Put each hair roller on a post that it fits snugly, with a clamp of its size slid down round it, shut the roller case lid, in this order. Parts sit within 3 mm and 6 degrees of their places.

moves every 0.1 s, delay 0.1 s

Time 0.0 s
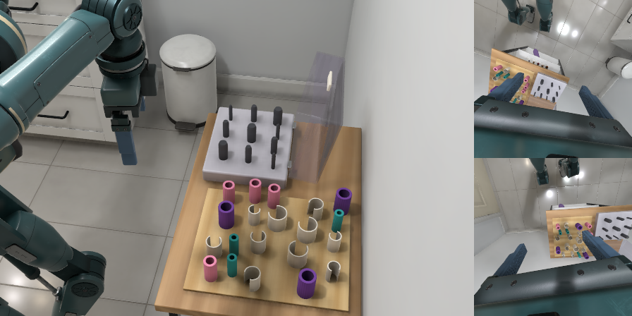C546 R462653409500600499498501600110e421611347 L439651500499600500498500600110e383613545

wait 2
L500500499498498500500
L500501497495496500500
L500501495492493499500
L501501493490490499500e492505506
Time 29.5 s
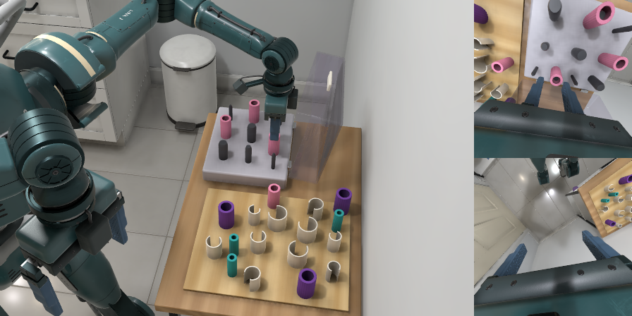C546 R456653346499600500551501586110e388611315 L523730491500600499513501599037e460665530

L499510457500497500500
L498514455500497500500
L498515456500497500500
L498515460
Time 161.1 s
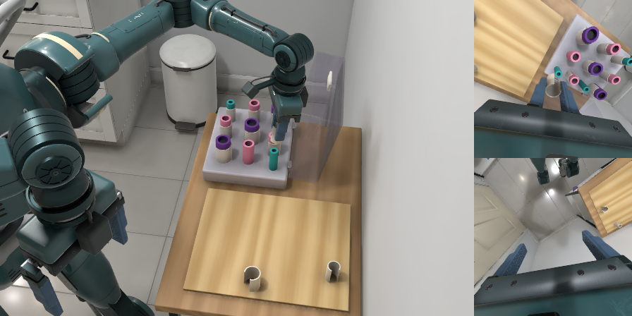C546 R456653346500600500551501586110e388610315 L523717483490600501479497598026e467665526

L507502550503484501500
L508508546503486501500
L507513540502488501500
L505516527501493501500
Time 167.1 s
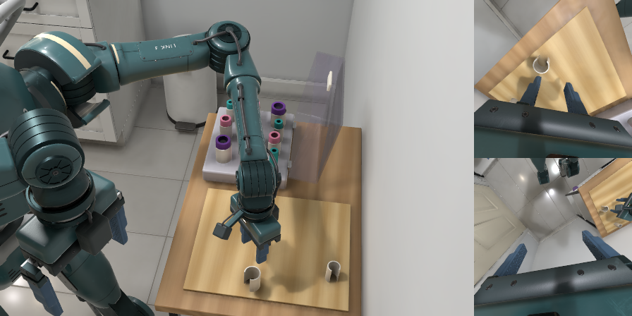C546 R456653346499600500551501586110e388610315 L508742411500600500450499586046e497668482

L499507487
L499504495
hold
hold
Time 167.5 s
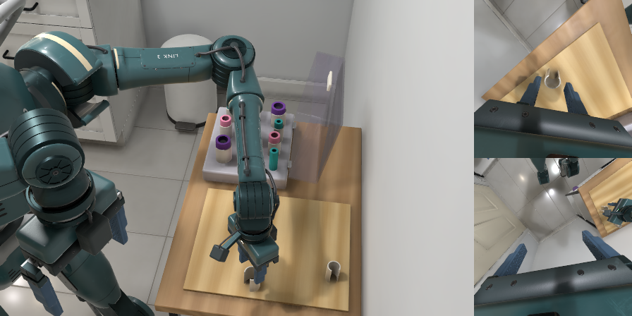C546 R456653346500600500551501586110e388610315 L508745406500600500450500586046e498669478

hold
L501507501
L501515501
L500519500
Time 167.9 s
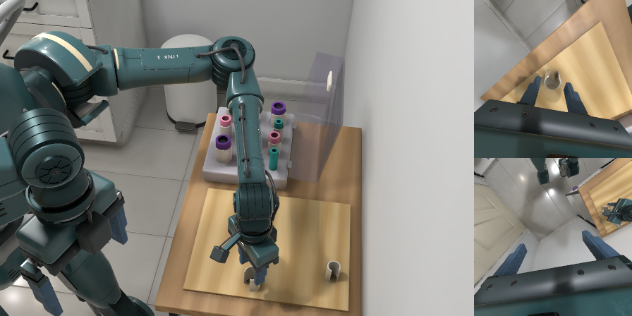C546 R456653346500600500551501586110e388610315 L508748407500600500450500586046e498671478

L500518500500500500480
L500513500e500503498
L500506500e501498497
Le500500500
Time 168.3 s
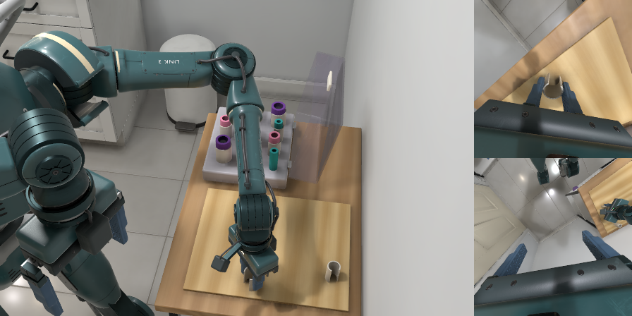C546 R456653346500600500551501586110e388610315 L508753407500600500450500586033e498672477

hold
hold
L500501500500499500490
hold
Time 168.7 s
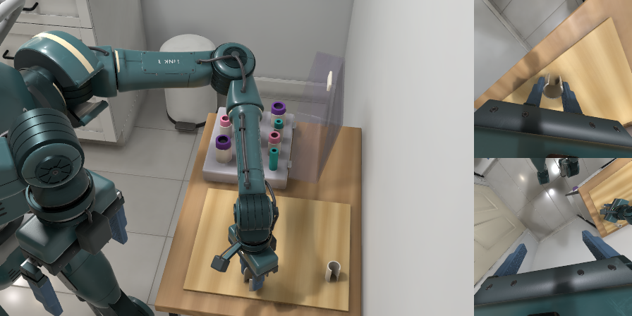C546 R456653346500600500551501586110e388610315 L508753407500600500449500586033e498673477

L500501500500500500500
hold
L500498500
L500494501
L500481503500502500500
L500469508500504501500
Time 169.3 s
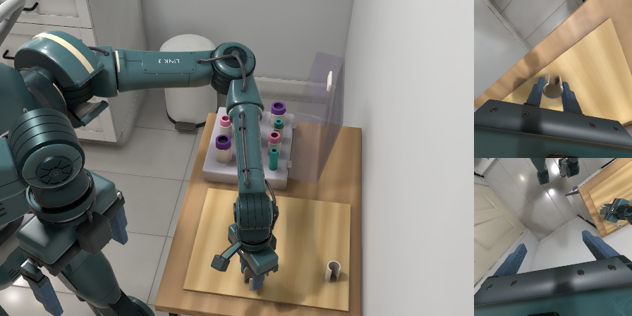C546 R456653346499600500551501586110e388610315 L508750407500600500450500587033e498671479

L499463517500507502500
L499462526501510502500e493481528
Re500499499 L499466536501511502500e488483535
L498475544500511503500e483490541
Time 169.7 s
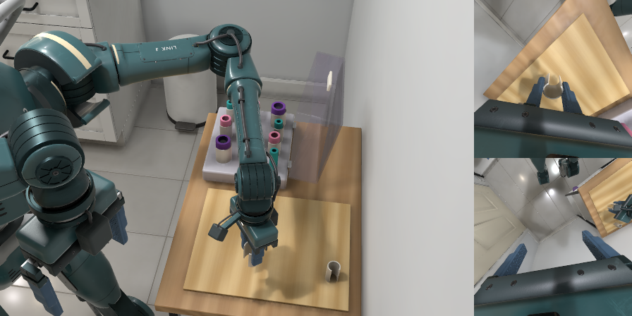C546 R456653346499600500551501586110e388610315 L508735416498600500460499592033e494664491

L498484549500511503500
L499489552500512503500
L499492553500512503500
L499494553500511503500
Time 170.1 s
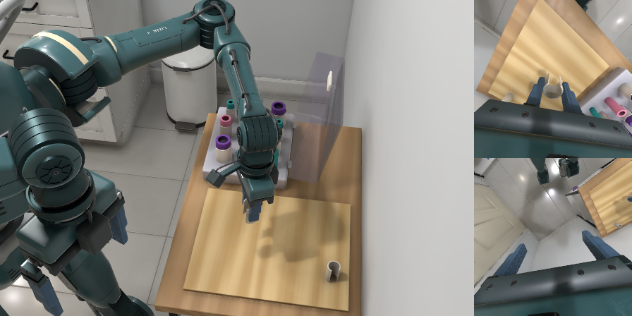C546 R456653346499600500551501586110e388610315 L507728441494600500479499598033e483663510

L499494553501511502500
L499494553500512502500
L500495552500512503500
L501495552500511503500
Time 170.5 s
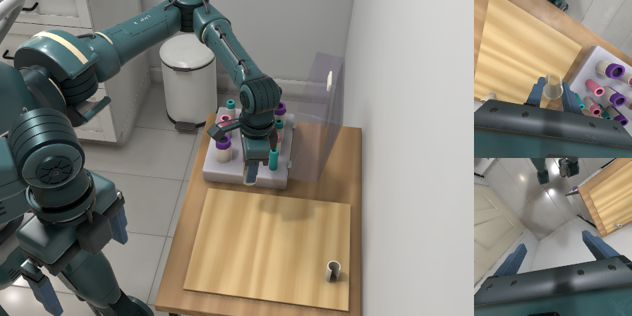C546 R456653346499600500551500586110e388610315 L507726461491600501495499600033e468665525

L502496550500510502500e471506519
L502497547500509502500e474507514
L502500537500506501500e480506509
L502503526500503501500e487504506
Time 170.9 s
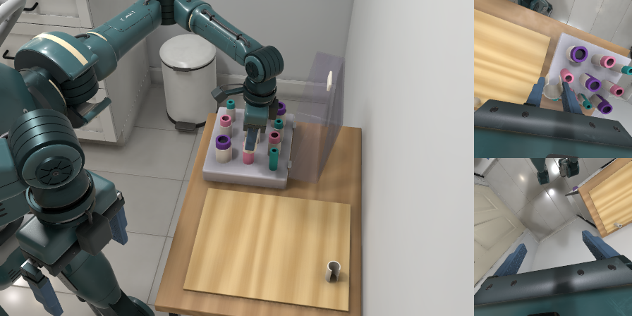C546 R456653346500600500551501586110e388610315 L508724482488599501509500600033e457667532

L501504514
L500503506
L500503502
hold
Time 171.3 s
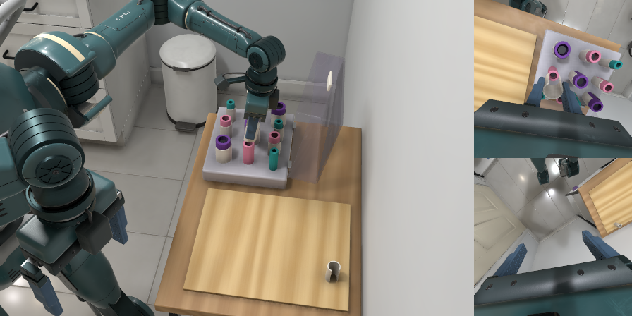C546 R456653346500600500551501586110e388610315 L508725488488599502511500599033e455668533

L500501499
hold
hold
hold
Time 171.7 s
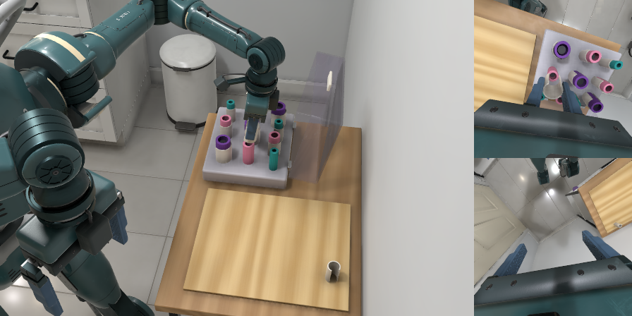C546 R456653346499600500551501586110e388610315 L508726488488599502510500599033e455668533

L500505500
L500510500
L499512500
L499510500
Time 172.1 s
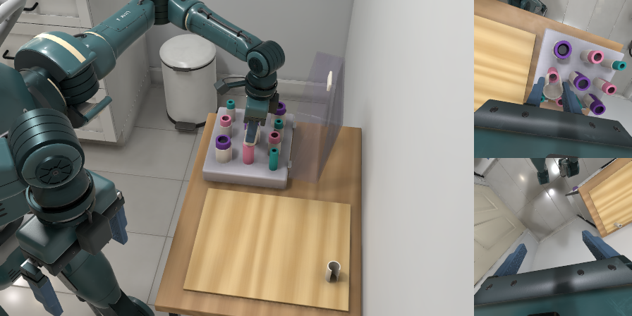C546 R456653346499600500551501586110e388610315 L508729488488599502510500599033e455668533

L499507500
L499505500
hold
L500501500
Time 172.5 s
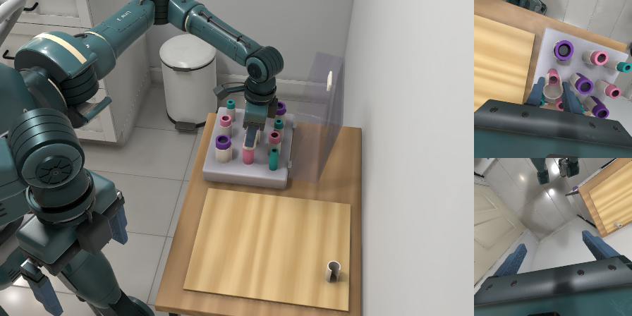C546 R456653346500600500551501586110e388610315 L508732488488599502511500599033e455668533

hold
hold
L499502500499500496500
L498504500498500492500
L498508500498501491500
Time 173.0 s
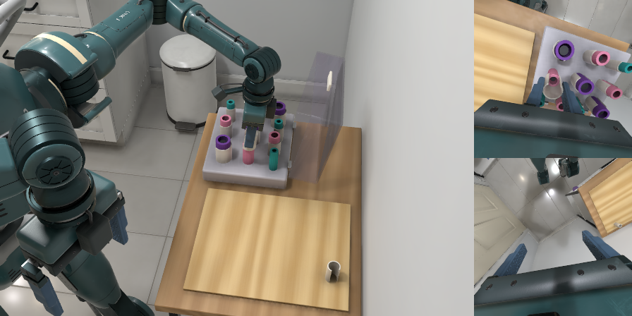C546 R456653346499600500551501586110e388610315 L507733488493600500510500599033e452668534

L499513500499503493500
L500519500499504496500
L500523500
L501520501500501499500
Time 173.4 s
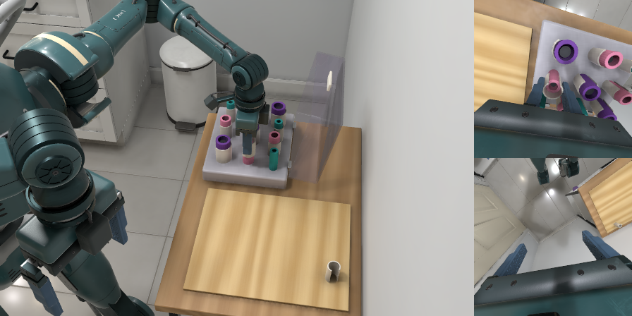C546 R456653346499600500551501586110e388610315 L507741488500600499515501599033e450668535

L500516500500501500510
L500510500500501500509
L500505500
hold
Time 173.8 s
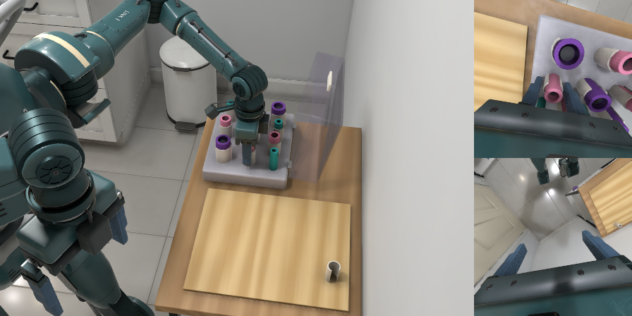C546 R456653346499600500551501586110e388610315 L507745488500600499516501599042e452668534

hold
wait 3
L500497500
L500493500500499500500
L500482500500497500500
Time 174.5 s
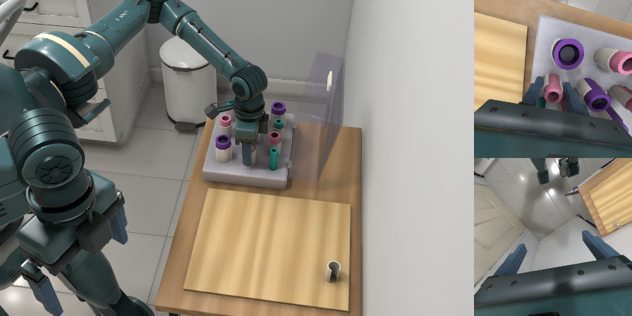C546 R456653346499600500551501586110e388610315 L507744488501600499515501599042e451668534

L500472499500494500500
L502467495500490500500
L505468490500486500497
L511480477500482501500
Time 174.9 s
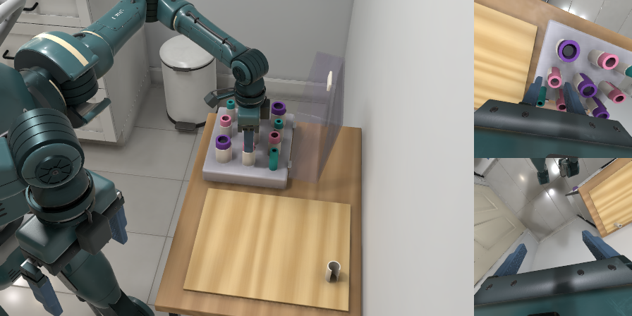C546 R456653346500600500551501586110e388610315 L508731485501600499500501600039e450667535

L518495465500480501500
L523506457500479500500
L525510453500477500500
L526511451500476500500
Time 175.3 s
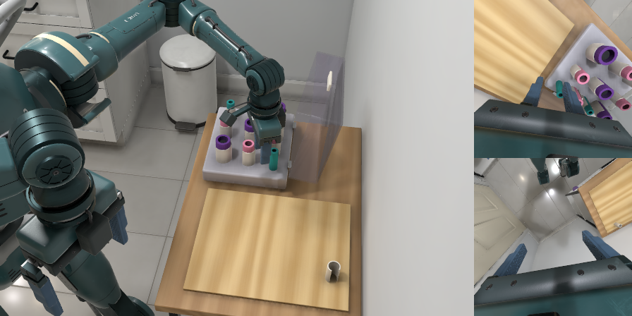C546 R456653346500600500551501586110e388610315 L517731468500600499468501595039e468666525

Re500500500 L527511451500476500500e543494461
L527511452500476499500
L528508452500476499500
L527509452500476500500
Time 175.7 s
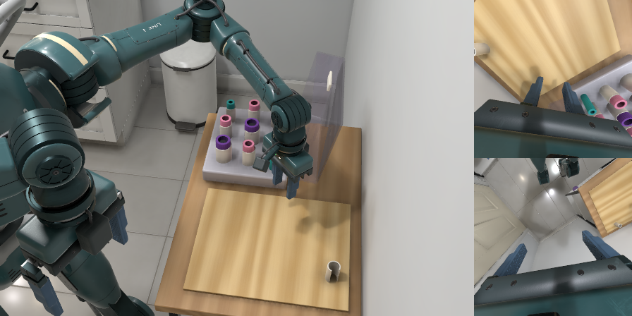C546 R456653346500600500551501586110e388610315 L529736446500600500436500577039e486664506

L528509452500477500500
L529509453500477499500
L528509453500477499500e518504448
L526509456500479499500e514506447
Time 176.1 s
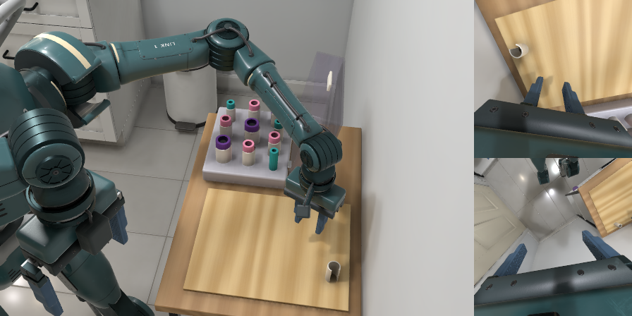C546 R456653346500600499551501586110e388610315 L541740425499600500413499550039e497667483

L523509461500484499500e508508452
L518510470499490499500e506509459
L512509481
L508507491500499499500
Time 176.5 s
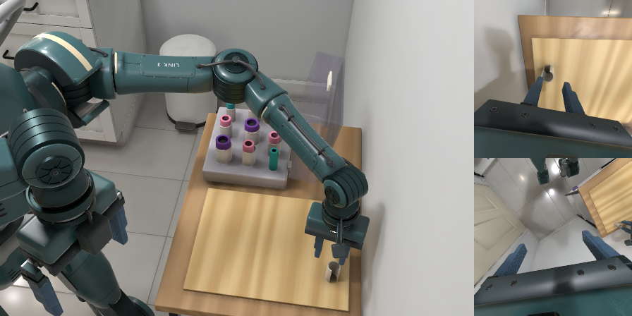C546 R456653346499600500551501586110e388611315 L550744411500600500406500535039e499670465

L504504496
L501502500500500500500
hold
hold
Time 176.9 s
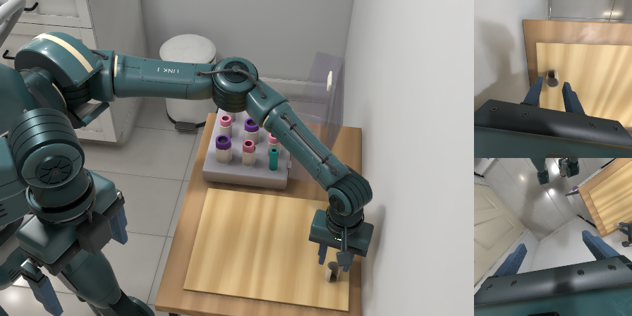C546 R456653346500600500551501586110e388610315 L550745411500600500406500535039e499671463

L500500500
L500501500
L501507501
L501514501
L500517501
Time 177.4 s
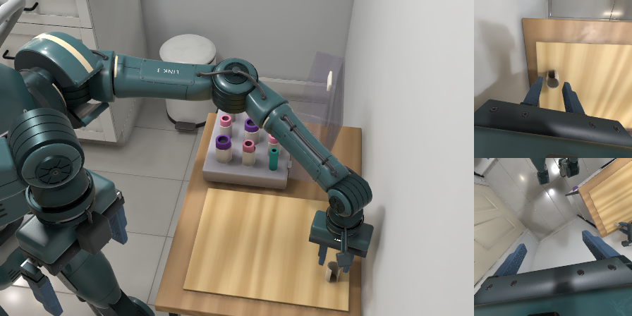C546 R456653346500600500551501586110e388611315 L550748411500600500406500535039e499673463

L500517500500500500480
L500511500
L500505500
hold
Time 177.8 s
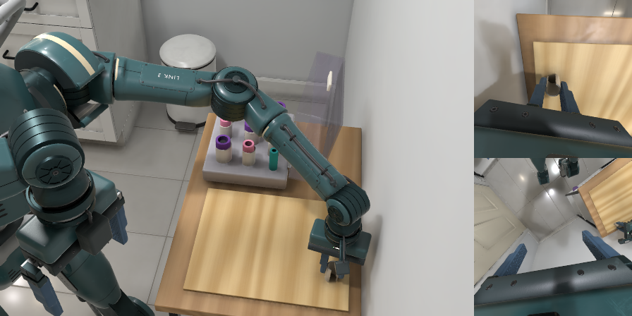C546 R456653346500600500551501586110e388610315 L550753411500600500406500535026e499675461

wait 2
L500499501500500500490
L500494501500501500500
L498480504500507500500
L494467509500514501500
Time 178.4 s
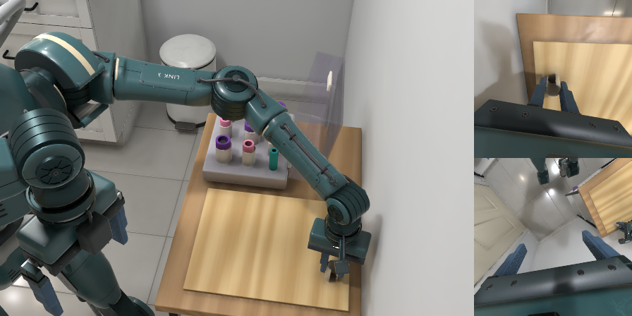C546 R456653346499600500551501586110e388611315 L550751411500600500407500537026e499673464

L488460519499525502500e500476531
L482460529499534503500
L476468539500539503500
L472477546500541504500
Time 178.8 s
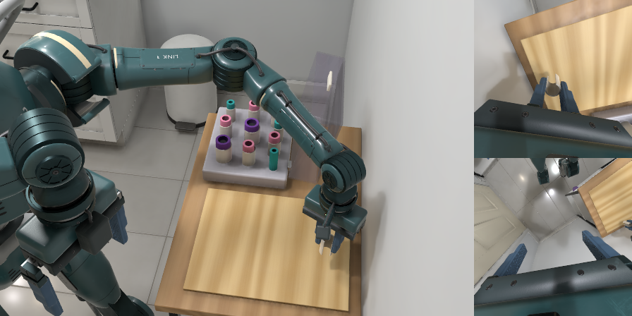C546 R456653346499600500551501586110e388610315 L544734421498600500430499571026e497664482

L470484550499541504500
L469489552498541504500
L470491553498541504500
L472492554498541504500
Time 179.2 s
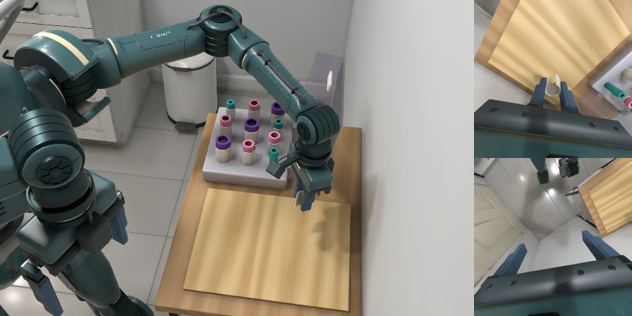C546 R456653346499600500551501586110e388610315 L529727446494600500492499600026e487663505

L477492555498541504500
L482491556497541504500
L490492555497538504500
L498495550497532504500
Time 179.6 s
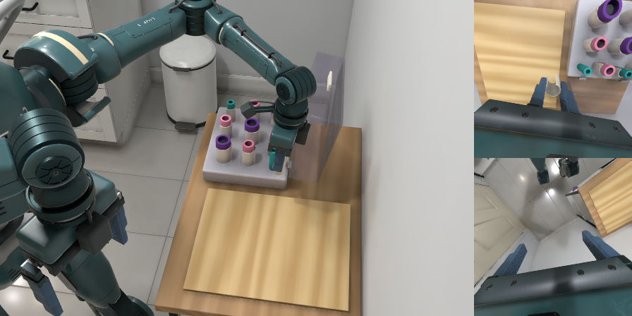C546 R456653346499600500551501586110e388610315 L522723467490600501545504589026e473664521

L503502537499520503500
L504508524500510501500
L503508512
L501505504
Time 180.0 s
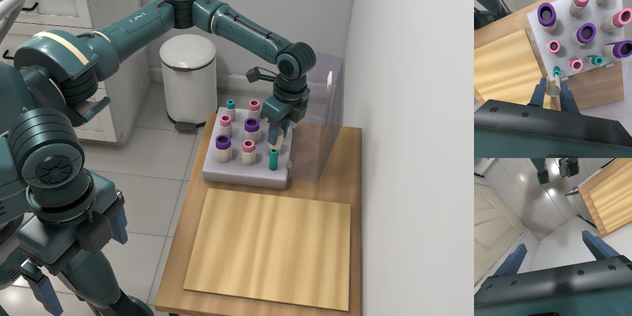C546 R456653346499600500551501586110e388610315 L523725481488599502566507574026e469665524

L500503501
L500503500
hold
hold
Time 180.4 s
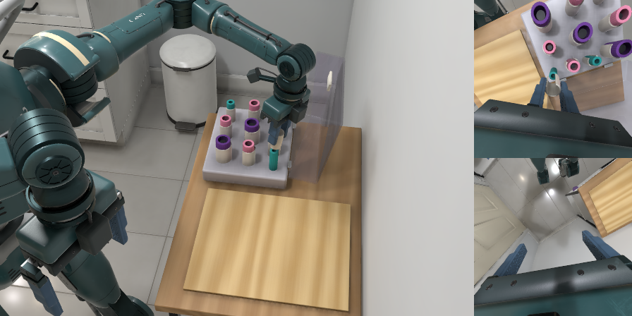C546 R456653346500600500551501586110e388610315 L523726482488599502566507574026e469665524

hold
L500505500
L500509500
L500511501
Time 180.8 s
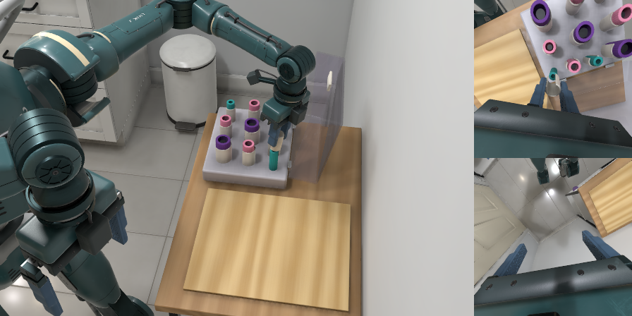C546 R456653346500600500551501586110e388610315 L523728482488599502566507575026e469665524

L499510501
L499508500
L499505500
hold
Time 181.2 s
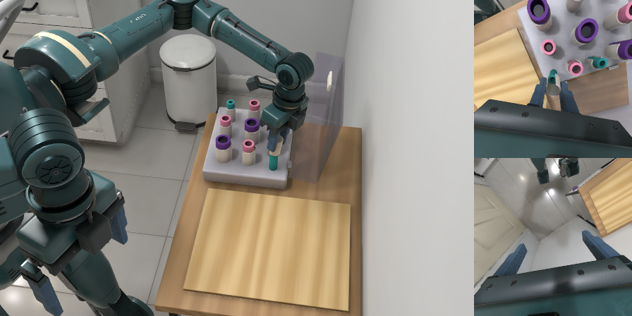C546 R456653346500600500551501586110e388610315 L523732482488599502566507575026e469665524

hold
L500500500
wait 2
L499502500499500496500
L499504500498500492500
L499508500498499491500
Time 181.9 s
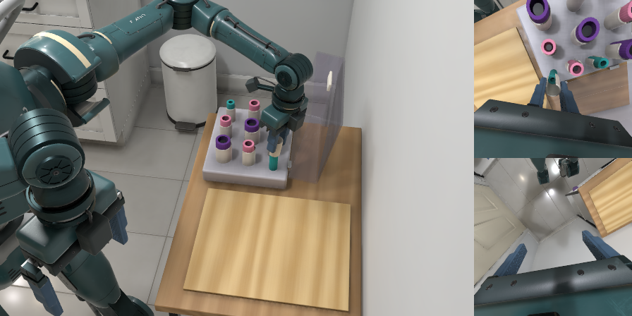C546 R456653346499600500551501586110e388610315 L523732482492600501567505575026e466665526

L499513500499497493500
L499520501499496496500
L499523501499497498500
L500520500
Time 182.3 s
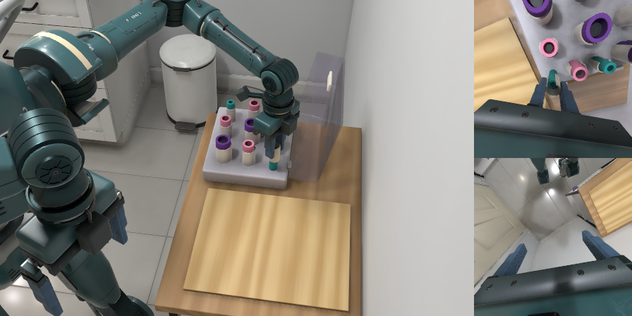C546 R456653346499600500551501586110e388610315 L522739482500600499564501577026e464666528

L500515500500499500510
L500510500500500500509
L500505500500500500500
L500502500
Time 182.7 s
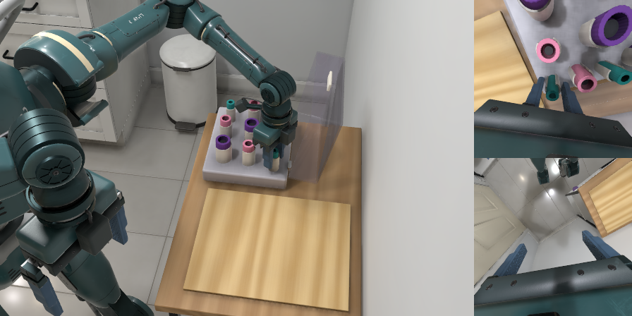C546 R456653346499600500551501586110e388610315 L522745482501600499563500578035e465666527

hold
hold
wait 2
L500497500
L500492500
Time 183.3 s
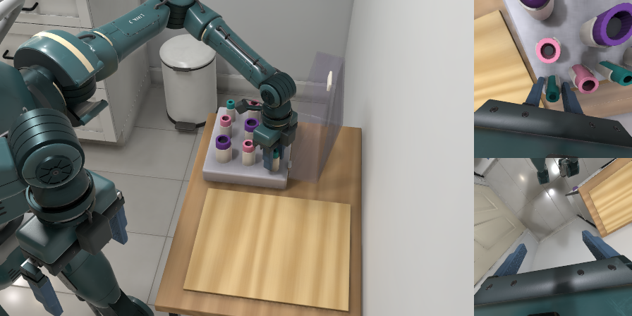C546 R456653346499600500551501586110e388610315 L522745482501600499563500578035e465666527

L501480500500498499500
L502467500500495498500
L503456501499492496500
L504450502499489495529
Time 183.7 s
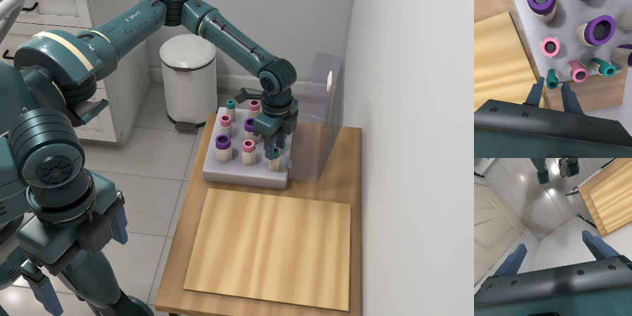C546 R456653346499600500551501586110e388610315 L523732482504600498557499582035e462665529

L506448503499487495500
L508448504498487494500
L512448507498488494500
L517450510498488495500
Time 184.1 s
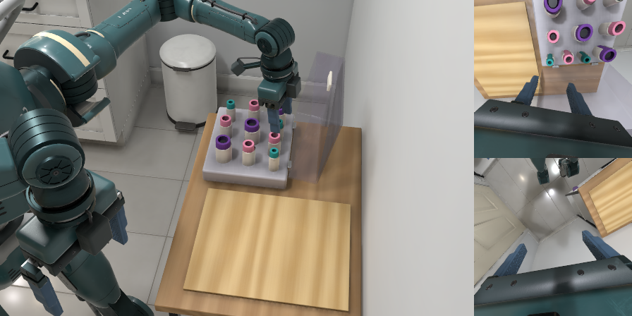C546 R456653346499600500551501586110e388610315 L527708484514599497540497591064e459664531

L524456514497488495500
L530465518497488495500
L536474522497488495500
L538483524497490495500
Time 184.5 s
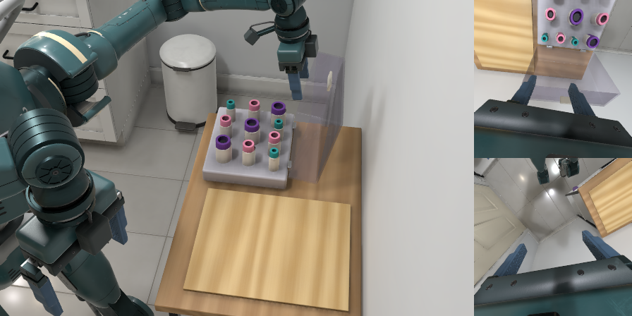C546 R456653346500600500551501586110e388610315 L539692492521598496522499597064e464663527

L532492521498493496500
L523498515
L513502508
L506503503501499499500
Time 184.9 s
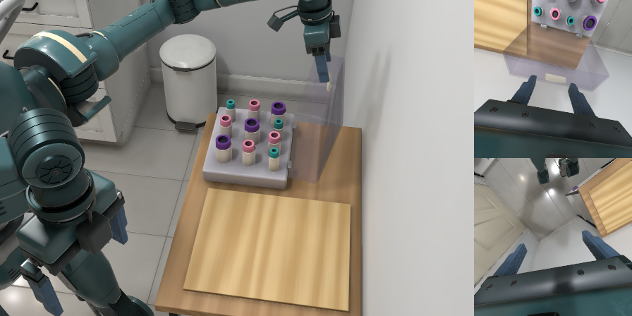C546 R456653346500600500551501586110e388610315 L550690499525597495516501599064e469662524

L502502501
hold
hold
L502503502
L505506503
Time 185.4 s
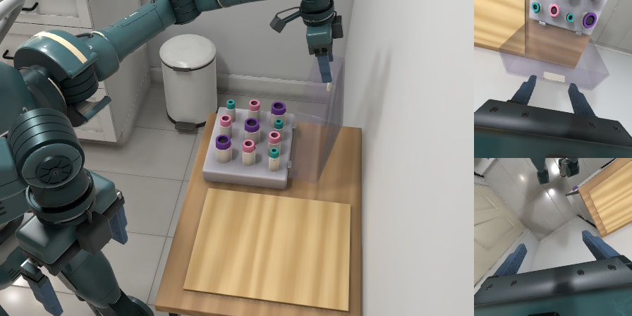C546 R456653346500600500551501586110e388610315 L550691499526597496515500599064e469662524

L505509501
L504511500
L504512499
L503513499500500500481
